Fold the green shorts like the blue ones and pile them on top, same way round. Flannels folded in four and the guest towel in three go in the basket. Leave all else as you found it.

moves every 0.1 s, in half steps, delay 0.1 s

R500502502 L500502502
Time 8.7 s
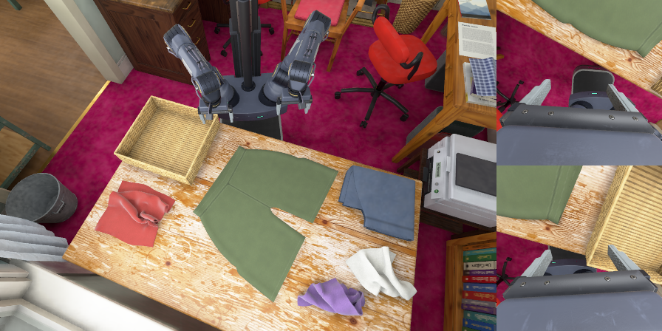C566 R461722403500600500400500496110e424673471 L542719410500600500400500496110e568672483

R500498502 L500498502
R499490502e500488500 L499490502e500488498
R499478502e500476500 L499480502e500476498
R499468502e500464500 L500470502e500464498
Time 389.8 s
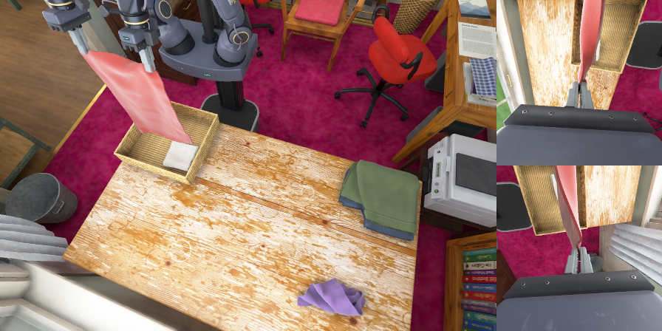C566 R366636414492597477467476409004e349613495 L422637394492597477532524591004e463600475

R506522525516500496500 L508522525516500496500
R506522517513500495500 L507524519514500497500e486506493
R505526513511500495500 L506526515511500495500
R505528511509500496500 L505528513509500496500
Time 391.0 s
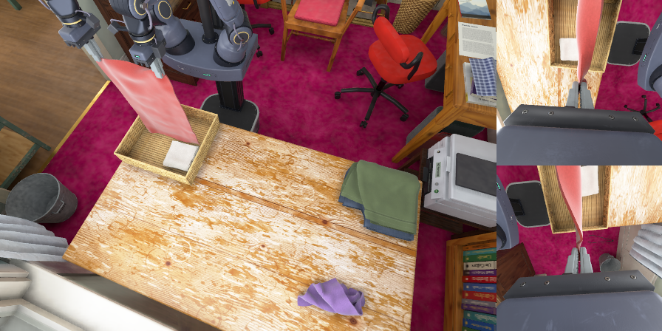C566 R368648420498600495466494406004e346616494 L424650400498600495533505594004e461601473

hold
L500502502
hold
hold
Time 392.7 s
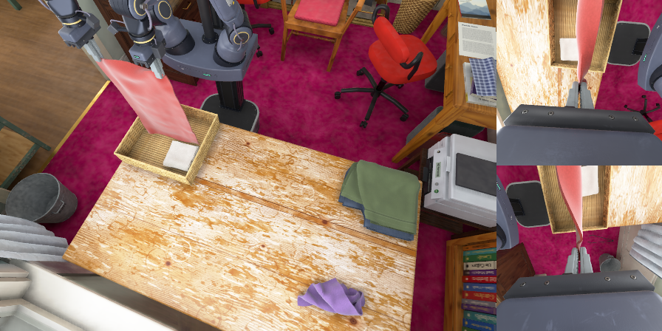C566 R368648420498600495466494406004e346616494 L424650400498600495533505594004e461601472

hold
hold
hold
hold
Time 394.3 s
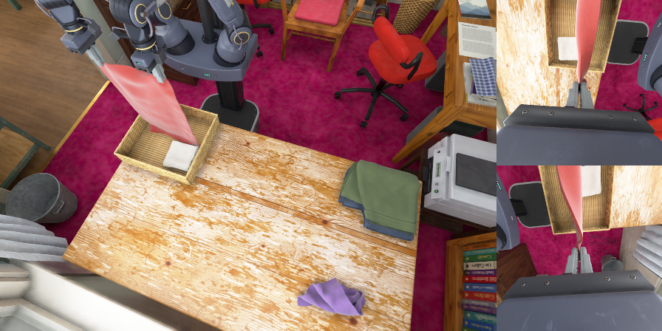C566 R367653419500600497466498406004e345617492 L424654399500600497533503594004e459602471

R508506516 L508508516502500500500
R509506518 L509508518
R509508520502500500500 L509508520502500500500
R508508525 L510506524
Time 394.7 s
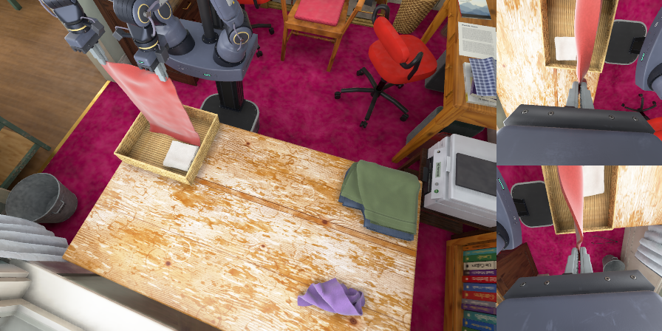C566 R369654423500600498466498406004e345616495 L425655403500600498534502594004e461601473

R511506526 L511506526502500500500
R512506530 L512508530
R512508530502500500500 L514508531504500499500e511492520
R512510532e494496518 L514510531
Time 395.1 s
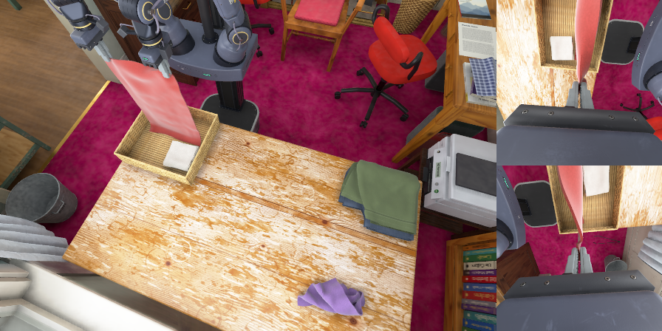C566 R371655428500600499466499406004e344614500 L427657408500600499533501594004e465599477

R512512530 L512512532
R512516532 L512516532
R515520533 L515520533
R515526535 L515526535
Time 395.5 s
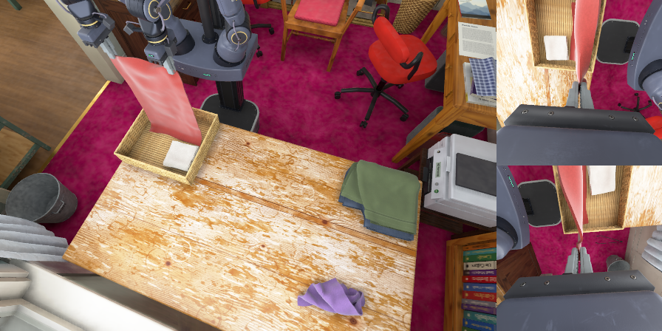C566 R373658435500600500466500406004e343613505 L429660414500600500534500594004e469597481

R513528536 L513528536
R513530536 L513530536
R513532534 L515532533
R514532531 L514534531
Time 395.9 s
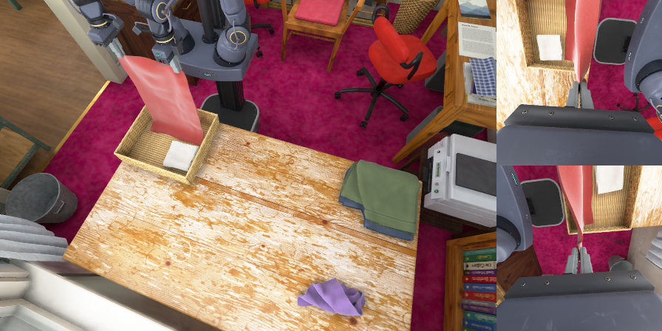C566 R375664442500600500466500406004e344610512 L432665422500600500534500594004e475596485

R511532528 L512534530
R511534526 L511534528e514496513
R511536526 L511536526e511498512
R511538526 L511538526e513498509
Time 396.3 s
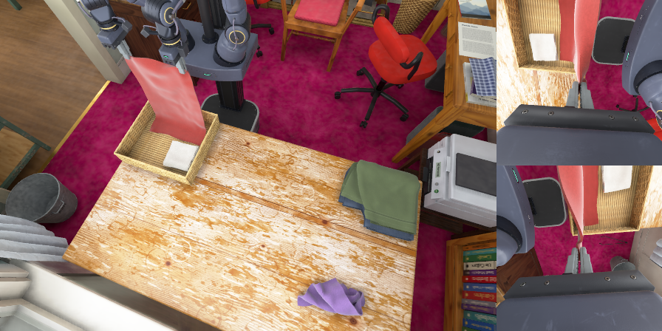C566 R378671447500600500466500406004e345608518 L434673427500600500534500594004e479595488

R511540526 L511540526
R510542524500498500500 L510542524
R507538521 L509540520
R506526515 L506526515
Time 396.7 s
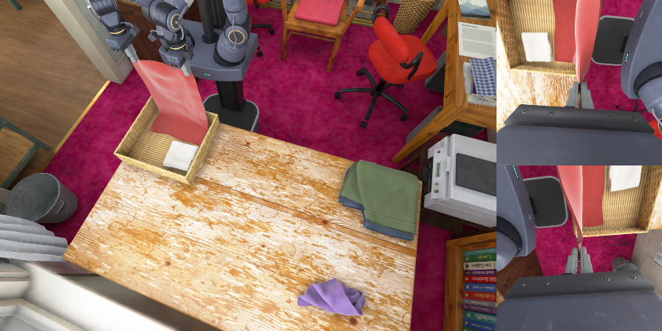C566 R379680452500600500467500406004e346607521 L436681432500600500533500594004e481595489

hold
R502502501 L502502501
L502502501
hold
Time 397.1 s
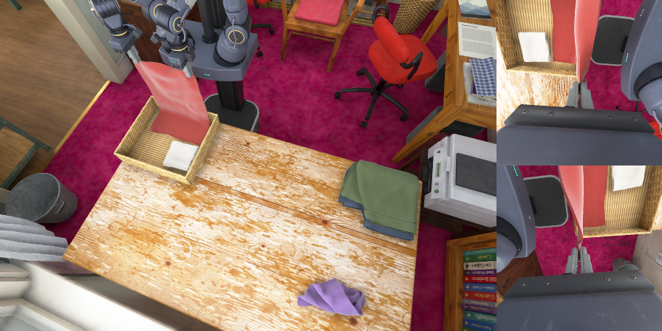C566 R380682453500600500467500406004e346607522 L436683433500600500534500594004e481594489

hold
hold
hold
hold
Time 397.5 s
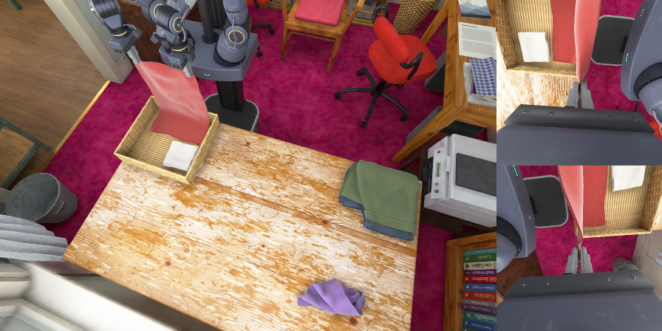C566 R380682453500600500467500406004e346607522 L436683433500600500534500594004e481594489

hold
hold
hold
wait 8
R500514500e490506494 L500514500
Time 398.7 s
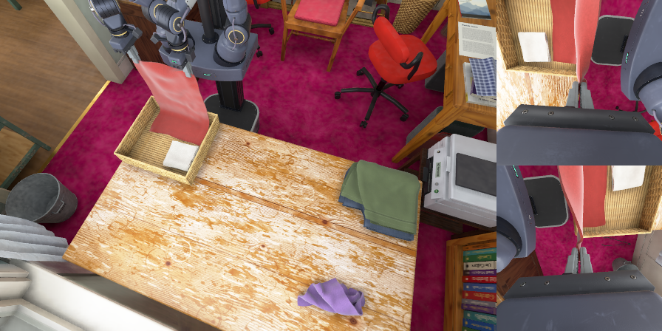C566 R380682453500600500467500406004e346607522 L436683433500600500534500594004e481594489

R500526498 L500526498
R499532494 L499532494
R498532492 L496530493
R498532490 L496530491
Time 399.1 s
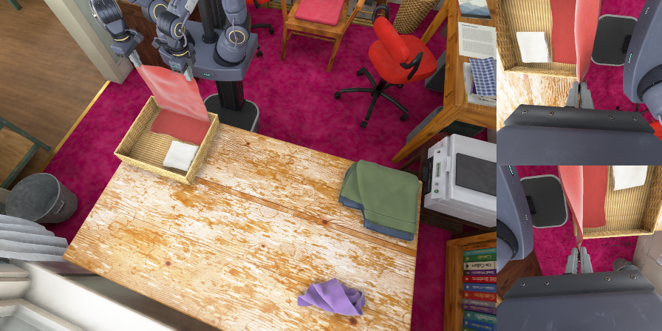C566 R379687452500600500467500406004e343609519 L436688432501600500534499594004e478595488

R495530489 L495530489
R495530487 L495530487
R494530483 L494530483
R494530477 L492530477
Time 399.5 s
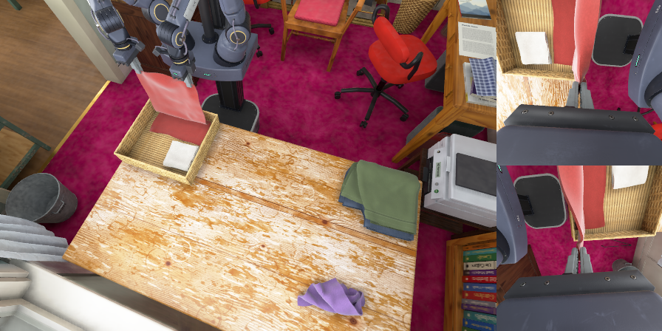C566 R378693449500600500467500406004e341612514 L434694429500600500534500594004e472596485

R490528469 L491530471e462512481
R487530464 L489530464e459514475
R486528462 L486528462
R488528460 L486528460
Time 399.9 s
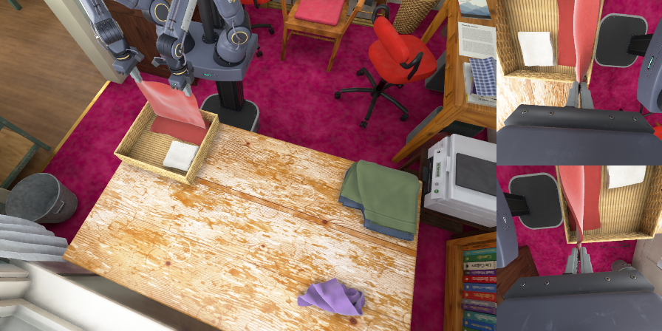C566 R375699442500600500467501406004e337617507 L432700422501600500534499594004e464598480

R488530460 L488530460
R486532462 L488532462498500500500
R489534466498502500500 L489534466
R489536464496502501500e490530468 L487536464499500502500
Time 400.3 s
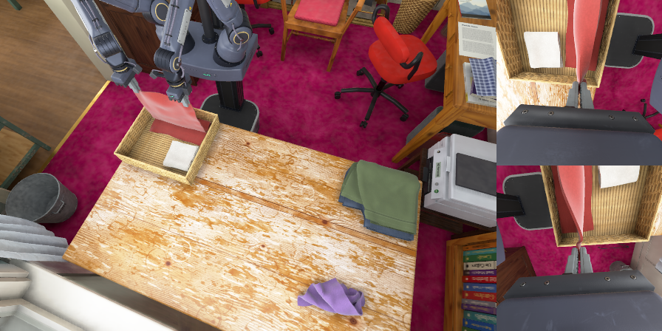C566 R372706434500600500467500406004e335622499 L429707414501600500534500594004e457603472

R486538462497500503500e490532468 L486538462497500503500
R486538462496500501500 L486538462
R489538464496500501500 L489538464496500501500
R490540468496500501500 L490540468
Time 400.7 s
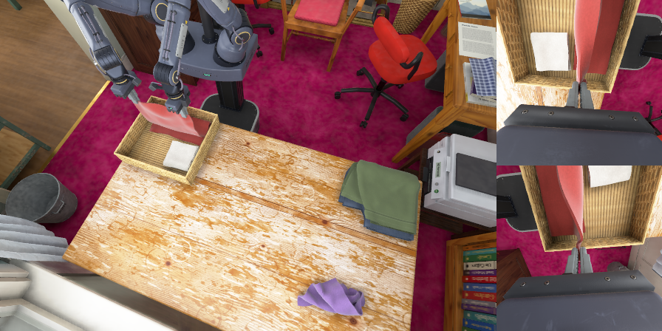C566 R369714425500600498466498406004e333629491 L426715405500600498534502594004e451608465

R490542469497500503500 L491542471496500501500e474528471
R492540477496500501500 L492540477e478524477
R496538484496500501500 L496538484497500503500e482520480
R498534492494500501500 L499536490497500503500e490516484
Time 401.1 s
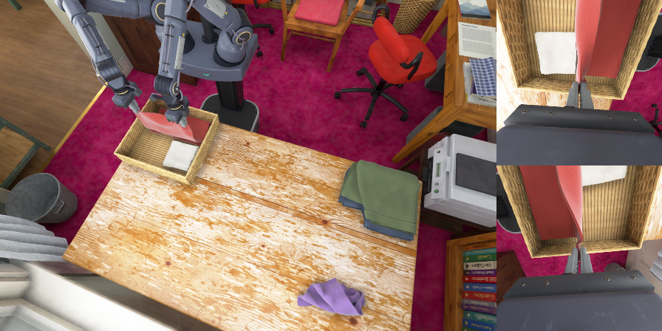C566 R367722419499600496466496406004e333634485 L424723399499600496534504594004e446614458

R501534498495500503500 L499534496494500501500
R500534500493500504500 L500534500494500501500
R502532500492500502500 L502532500493500504500
R502532500494500501500 L502532500495500503500
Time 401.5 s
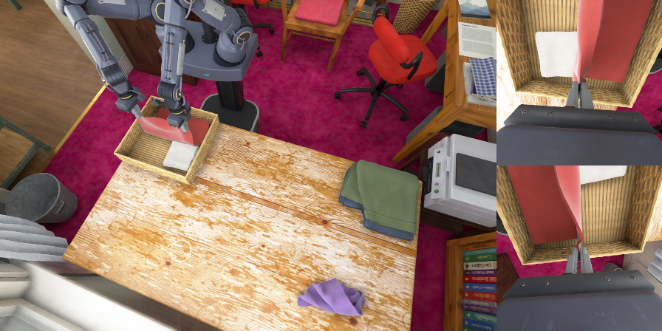C566 R367729418497600492466491406004e332637483 L423730398498600492533508594004e444617456

R502528500494500501500 L500528500494500501500
R502518500 L502518500
hold
L502502501
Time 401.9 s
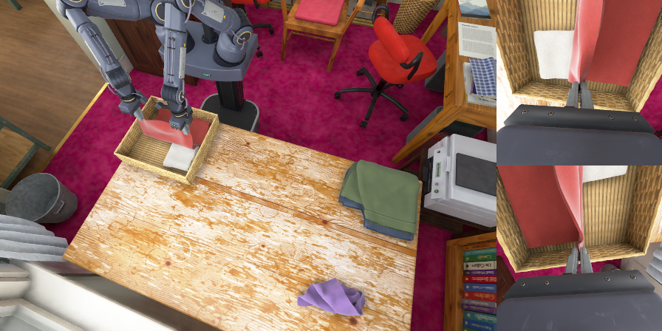C566 R367734418497599489466488407004e332639482 L423735398497599489533512594004e442619454

hold
L500502502498500500500
hold
R500500500 L502500501
hold
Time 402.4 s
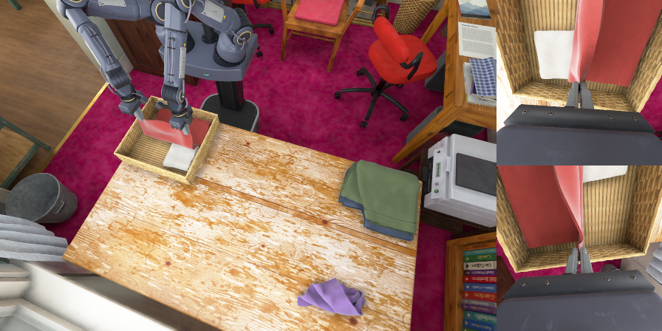C566 R367734418497599489466488407004e332639482 L423735398496599488533512594004e442619454

hold
hold
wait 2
R505512511497500503500 L505512511499500502500
R509522518495498503500 L507522519495500503500
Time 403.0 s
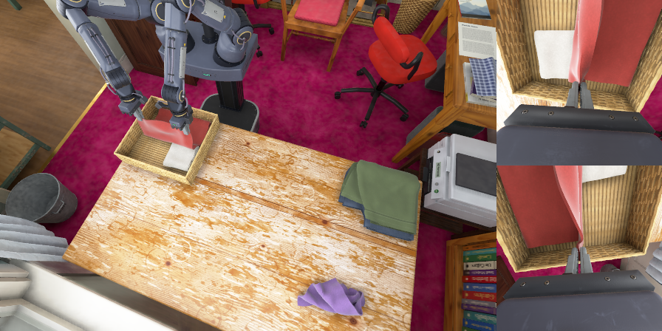C566 R367734418496599488466488407004e332639482 L423735398496599488533512593004e442619454

R512524524495498503500e497502503 L510524524495500503500
R510522524495498503495 L510522524495500503500
R508522525 L510522524
R508522523496500501500 L510520524496498501500
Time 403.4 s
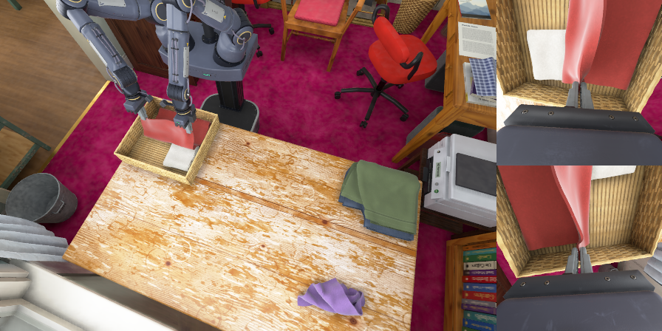C566 R369739423494599485468484407004e332639483 L425740403494599485533516593004e443618454

R510518522498500500500 L510518524
R510516524 L511518526
R510516524500498500500 L511516526
R510516522 L510516524
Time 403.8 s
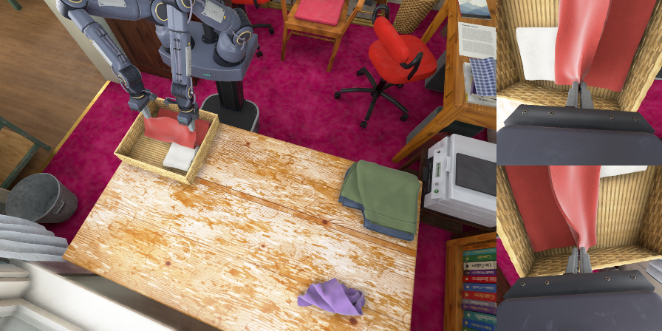C566 R370742427494598484468483407003e332638483 L427744408494599484532517593004e443619454

R510516522 L511516526498498500500
R508514523500498500500 L511516526
R510514524 L511514526502498500500
R510516524502498500500 L511514526504498499500
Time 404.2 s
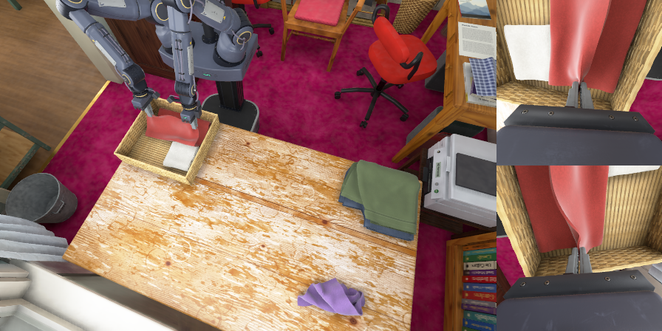C566 R372745432494599484469483406003e332639483 L429747413494598483531518593004e443619454

R510516524506498499500 L511516526506498499500
R508516525508498498500 L511518526506500499500
R508516525508500498500 L511518528508500498500
R510518524506500499500 L511516526508498498500
